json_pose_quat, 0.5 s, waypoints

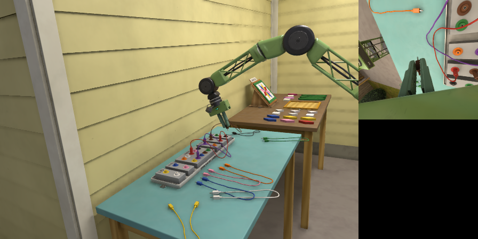R 899 119 980, -38 -1 -92, 92 8 -38, 11. Base. Camera 361 1349 1400, 54 -80 -26, -84 -54 -8
{"arm": {"position": [0.899, 0.119, 0.980], "rotation": [0.140, -0.665, -0.721, 0.135], "gripper": 0.011}, "base": [0.000, 0.000, 0.000]}

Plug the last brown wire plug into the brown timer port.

{"arm": {"position": [0.982, 0.201, 0.964], "rotation": [-0.047, -0.827, -0.549, 0.112], "gripper": 0.000}}
